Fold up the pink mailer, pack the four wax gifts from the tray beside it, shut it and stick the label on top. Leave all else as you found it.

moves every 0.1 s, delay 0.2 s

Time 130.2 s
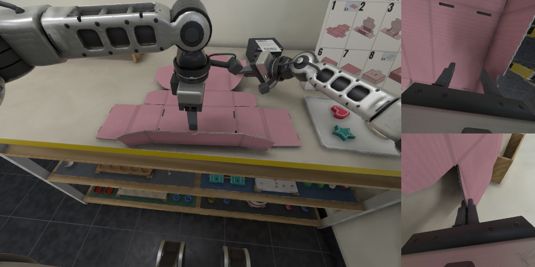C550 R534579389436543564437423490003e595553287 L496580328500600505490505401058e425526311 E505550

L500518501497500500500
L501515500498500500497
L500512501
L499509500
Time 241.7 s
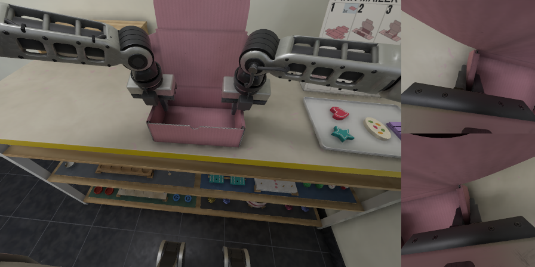C550 R528587345502595531600500492009e590532294 L470587349503595531600500492009e407514301 E505550

hold
R501500501
hold
hold
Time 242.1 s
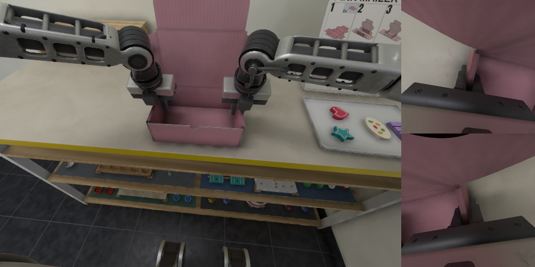C550 R528587345502595531600500492015e591532294 L470587349503595531600500492009e407514301 E505550

R500500501500501500485
R498500501
R499500501
R498500500
hold
R499500500500500500500
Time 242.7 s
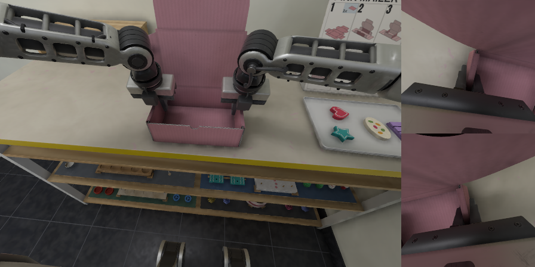C550 R528587345503595531600500491009e590532295 L470587349503595531600500491009e407514301 E505550

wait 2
R499500501500500500508
R499501501
R500504501503500500500
R500507502505500499500
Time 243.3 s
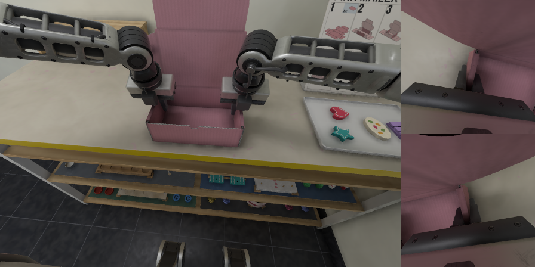C550 R527587345503595531600500491009e590532295 L470587349503595531600500492009e407514301 E505550

R500510502506500499500
R500513502505500500500
R500516501
R500517500501500500500
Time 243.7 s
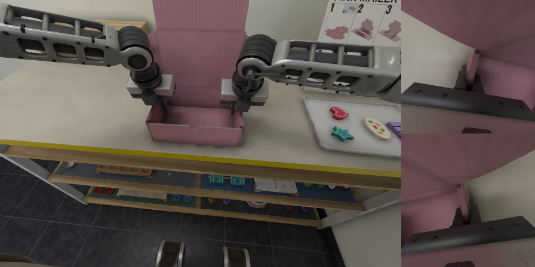C550 R527588346504593537600500491010e590532295 L470587350503595531600500492009e407514302 E505550

R501517500
R501519500
R501519500
hold
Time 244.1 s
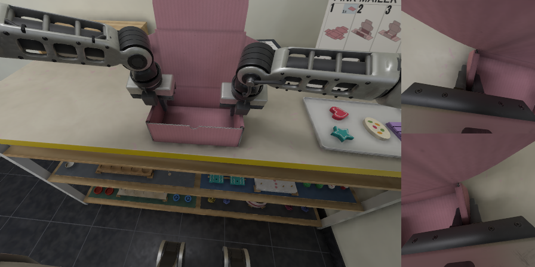C550 R527589346503592539600500491010e591533295 L470587350503595531600500492009e407514302 E505550

hold
hold
hold
R500511500
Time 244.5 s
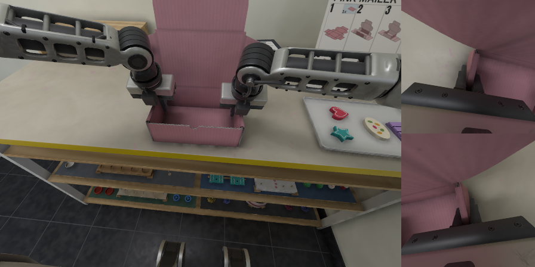C550 R527590346503592539600500491010e591533295 L470587350503595531600500492009e407514302 E505550

R500505500499500500514
R499502499498500500513
R498499499498500500505
R497491499497500500500
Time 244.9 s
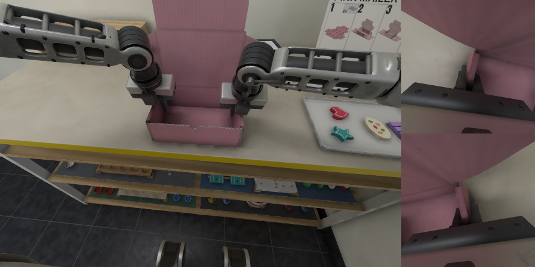C550 R527589346503593537600500491024e590533294 L470587349502595531600500492009e407514301 E505550

R498484499495500500500
R499488500496500500500
R500496500
hold
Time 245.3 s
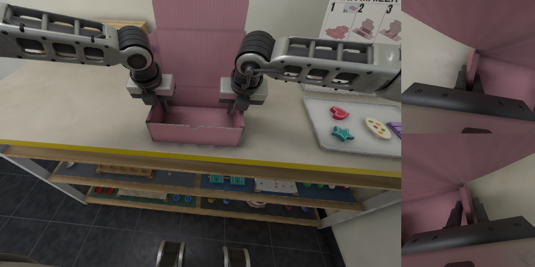C550 R526585345503595531600500491028e589531295 L470587349502595531600500492009e407514301 E505550

hold
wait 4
R500502501
hold
R500501501
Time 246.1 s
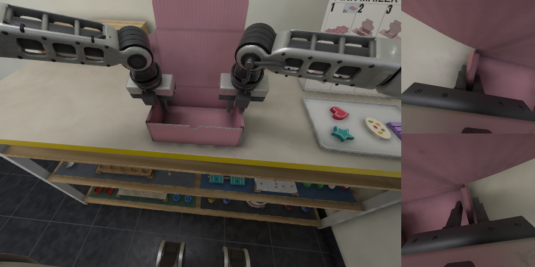C550 R526585345503595531600500491028e589531295 L470587349502595531600500492009e407514301 E505550

hold
hold
R500483500500500500503 L500501500
R500466500500500500506 L500500500
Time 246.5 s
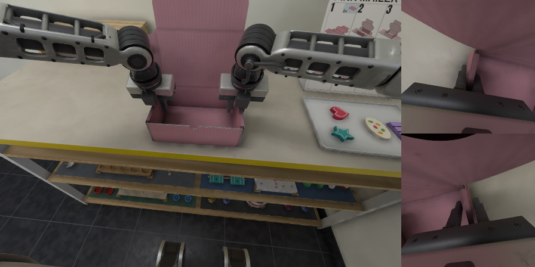C550 R526585345503595531600500491028e589531295 L470587349502595531600500492009e407514301 E505550

R500460500
R500463501500500500503
R504471501499501500500
R510479500498502500503 L501500501
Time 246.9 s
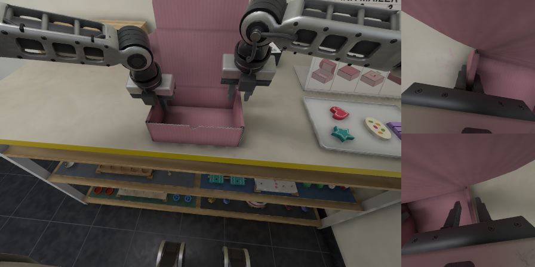C550 R527571345503595531600500491037e589525295 L470587349502595531600500492009e407514301 E505550

R518484500498502500500 L503500503
R524485500498502501503 L507500505
R530487500498503501500 L510500508
R534490500498503500500 L513500511
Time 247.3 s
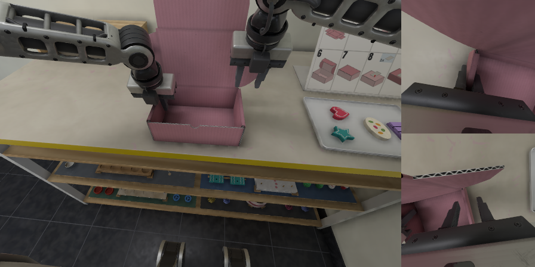C550 R534561345503596528599500488043e593520292 L471587350503595531600500492009e408514302 E505550

R537493501498502500500 L514500512
R540495501498502500505 L515501512
R542498501498503500500 L515500511
R543500502498503500503 L514500510
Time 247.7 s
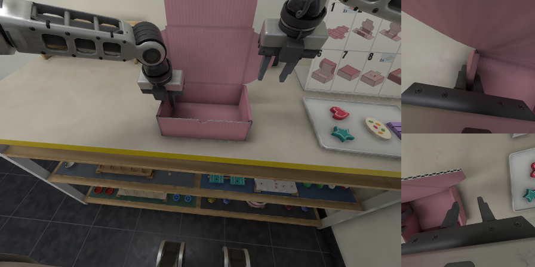C550 R549558345503597525599501485048e602519286 L477587355502595531600500492009e415515306 E505550

R543503502498503500500e519500482 L511500509
R540504502498502500500 L508500506
R525503502499501500500 L504499503
hold
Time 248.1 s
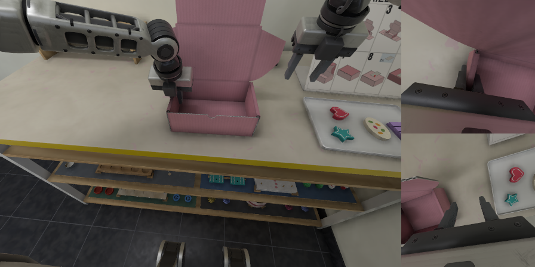C550 R568559346504597522598500481051e610520279 L482588359502595531600500492009e420516308 E505550

R500500500
L500500500
hold
hold
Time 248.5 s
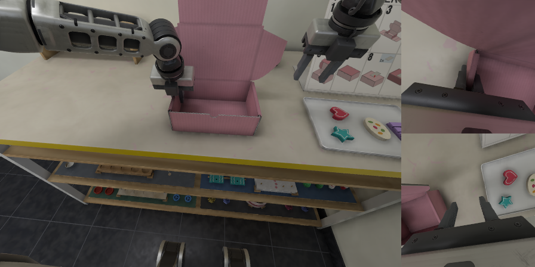C550 R570559346504597522598500481051e610521278 L482587359502595531600500492009e420516308 E505550

hold
R499499500
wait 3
R519503500499501500503 L500500500500500500519
R537506500498502500506
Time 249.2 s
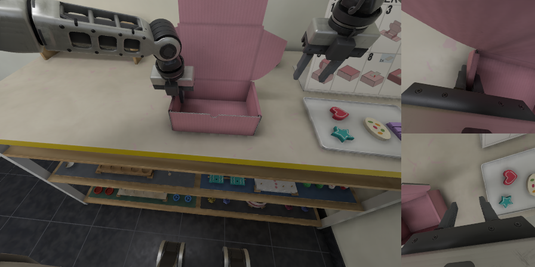C550 R570559346504597522598500481051e610521278 L482587359502595531600500492009e420516308 E505550

R545509500498503501500
R543510501498503501503 L500497500
R540512501 L499483501
R538515500499502500500 L500466501500500500504e499483496
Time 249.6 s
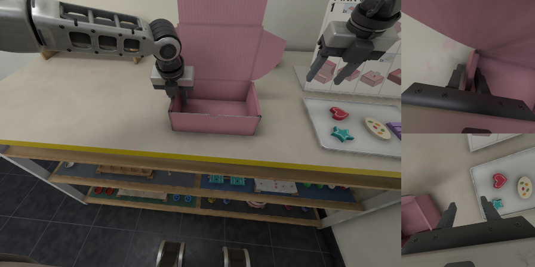C550 R585562346504598519597501477060e615523272 L482587359502595531600500492028e420516308 E505550

R536516500498503500500 L500458500
R533516500498503500505 L500460499500501500500
R527518500498502500500 L495473500500503500500
R522519499498502500503 L492485500500507499503
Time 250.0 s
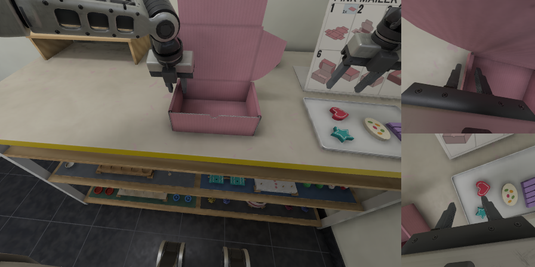C550 R601568346504599516597501474065e618526268 L482573359503595531600500492032e419509306 E505550

R517519499498503500500 L489490501501512498500
R513517500499503500500 L488489501502516497500
R507511500 L487487501502518496500e477501488
L485485501501519496503
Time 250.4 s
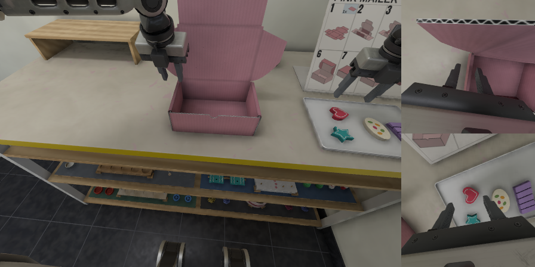C550 R610576346504599513595500470068e619529267 L479566359509595531598498478035e412509303 E505550

L484484502501519496500
L483484503502518496500
L482483504502518496500
L482483504502519497503
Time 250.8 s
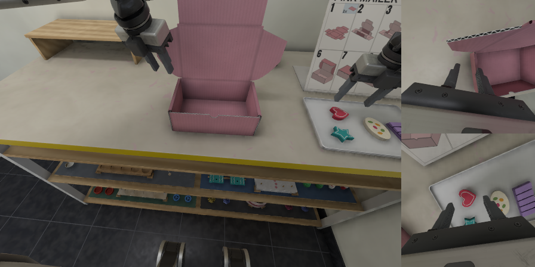C550 R611578346504599513595500470068e619529267 L472559360523593529587493452038e403510298 E505550

L482483505502519497500
L482482506501519496500
L481481507501519496500
L481482508502519497503
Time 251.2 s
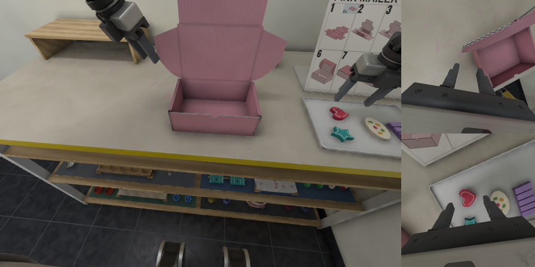C550 R611578346504599513595500470068e619529267 L464551362536590523570490429041e398513295 E505550

L483482509502518497500e504498503
L484482510502518496500
L487483511502519496500
L491486513502519497503
